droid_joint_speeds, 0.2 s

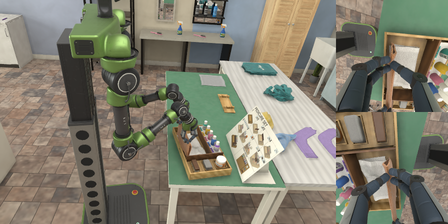R joints -24 -5 122 -15 -79 -159, 450 -86 964, 0 0 -100, -100 -2 0, 0, tips 0 -13 145, 12 2 146, -12 3 146. L joints -22 -6 122 -14 -79 -160, 452 103 965, 0 0 -100, 100 2 0, 0, tips 0 4 144, 12 -12 144, -12 -8 147. Torso joints 705. Base. Camera 76 -1095 1866, 19 81 -56, 98 -19 7

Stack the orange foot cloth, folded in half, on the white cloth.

[0.06, 0.10, -0.18, 0.03, 0.10, -0.03, 1.00, 0.000, 0.000, 0.000, 0.000, 0.000, 0.000, 0.000, 0.000, 0.000, 0.05, 0.11, -0.19, 0.03, 0.09, -0.03, 1.00, 0.000, 0.000, 0.000, 0.000, 0.000, 0.000, 0.000, 0.000, 0.000, 0.000, 0.000, 0.000, 0.00]
